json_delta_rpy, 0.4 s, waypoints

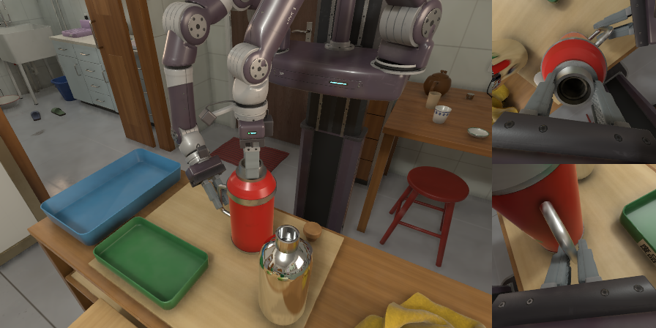R 456 -111 96, 26 70 -66, 94 -35 -1, 15. L 453 -16 254, 0 0 -100, -80 -59 0, 53. Base. Camera 902 267 627, -68 -45 -57, -54 84 -2

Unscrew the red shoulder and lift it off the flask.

{"right": {"position": {"x": -0.1, "y": -0.1, "z": 0.2}, "rotation": {"roll": -0.1, "pitch": -0.1, "yaw": 0.0}, "grip": 0.00}, "left": {"position": {"x": 0.0, "y": 0.1, "z": 4.0}, "rotation": {"roll": 0.0, "pitch": 0.1, "yaw": 9.6}, "grip": 0.46}, "base": {"forward": -0.1, "left": 0.2, "turn_left": 0.0}}
